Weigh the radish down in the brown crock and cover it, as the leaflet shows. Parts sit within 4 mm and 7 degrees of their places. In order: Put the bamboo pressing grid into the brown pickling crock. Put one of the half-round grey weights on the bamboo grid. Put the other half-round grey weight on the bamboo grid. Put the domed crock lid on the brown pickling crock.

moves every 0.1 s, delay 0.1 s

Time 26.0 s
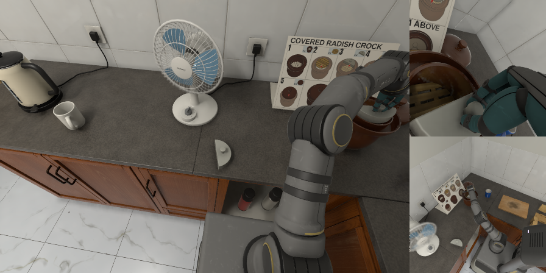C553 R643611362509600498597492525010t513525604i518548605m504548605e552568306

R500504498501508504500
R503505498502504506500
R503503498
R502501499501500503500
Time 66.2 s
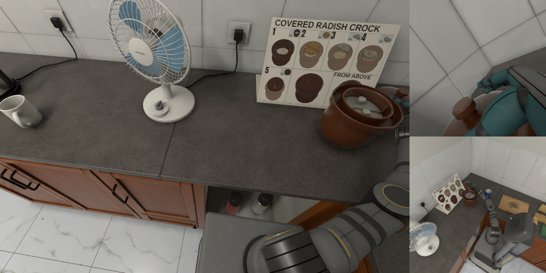C553 R683618384502516599600496499081t513490603i518589604m503590605e601608282

R496501515
R497499510
Re494501510
hold
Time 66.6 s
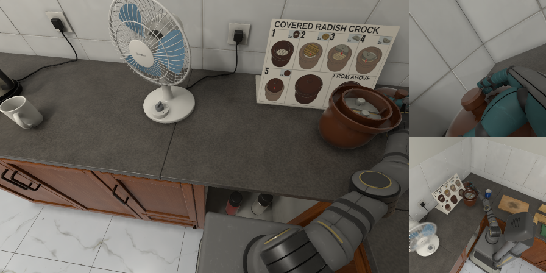C553 R682621389502516599600496499081t513490603i518589604m503590605e596610290

Rt500508502i500497501m500497500
Rt500510501i500495501m500495500
Rt500509501m500495500
Rt500506500i500495500m500495500
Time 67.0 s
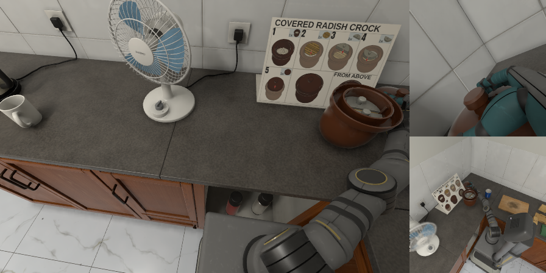C553 R682619389502516599600496499078t513496604i518586605m503587605e596608291

Rt500506500i500496500m500495500
Rt500505500i500496500m500495500
Rt500506500i500501500m500495500
Rt500506500m500495500
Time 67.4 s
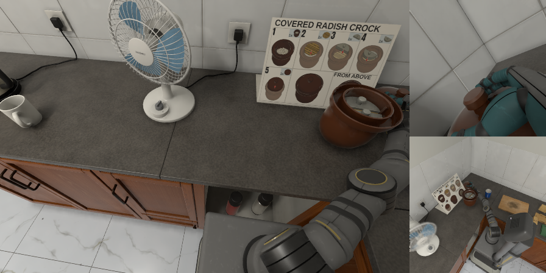C553 R682619389502516599600496499065t513504604i518581605m503581605e596608291

Rt500505500m500495500
Rt500505500m500495500
Rt500504500m500495500
Rt500504500m500499500
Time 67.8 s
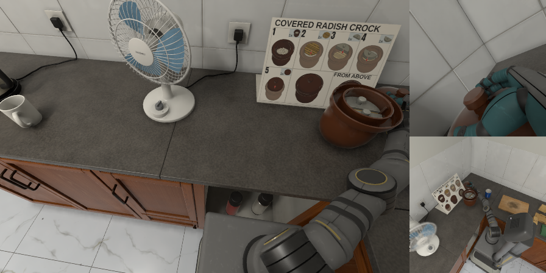C553 R682619389502516599600496499057t513510604i518583605m503575605e596608291

Rm500501500
Rt500503500
hold
Rt500503500
hold
Rt499502500
Rt499502500
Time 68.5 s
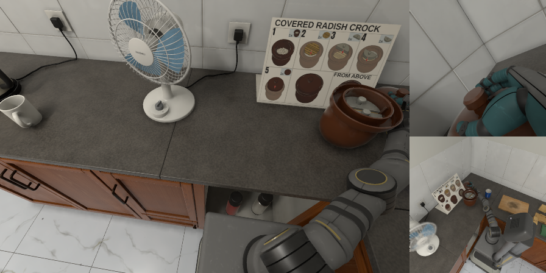C553 R682619389502516599600496499050t513516604i518582605m503575605e596608291

Rt500502500
Rt500502500
Rt500502500
Rt500502500
Rt500502500
Rt500502500
Rt500502500
Rt500502500
Rt500502500
Rt500502500
Rt500502500
Rt500502500
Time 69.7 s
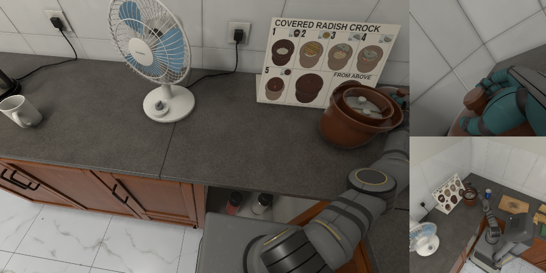C553 R682619389502516599600496499043t513523604i518582605m503575605e596608291

Rt500502500
Rt500502500
Rt500502500
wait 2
Rt500502499i500496501m500498500
Rt501511496i499489502m500494500
Rt502520492i499483501m500491499
Rt502519491i499483500m500491498
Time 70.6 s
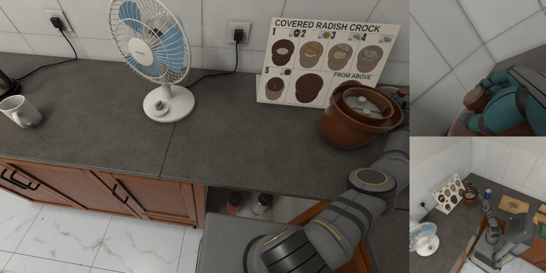C553 R682619389502516599600496499035t514529603i518580606m503574605e596608291

Rt501515493i500484499
Rm500493499
hold
Rt501515493
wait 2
R501495497
R503490494500501500500
